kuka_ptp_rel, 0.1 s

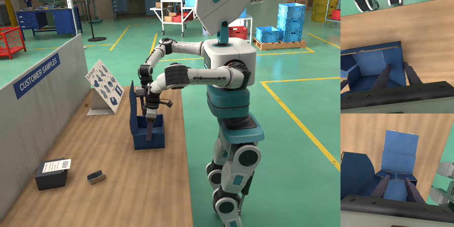R joints 94 26 -103 96 93 -78 -20, 457 -93 91, 0 0 -100, -100 1 0, 56. L joints 107 29 -123 109 86 -56 77, 461 111 72, 18 -7 -98, 3 100 -7, 49. Torso joints 388. Base. Camera 370 1442 820, -2 -90 -43, -100 5 -6

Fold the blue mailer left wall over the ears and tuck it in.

R: GRIP(56.0)
L: PTP_REL {A1 -0.17, A2 -0.99, A3 -1.49, A4 2.96, A5 -7.57, A6 -0.76, A7 6.99}
L: GRIP(39.1)
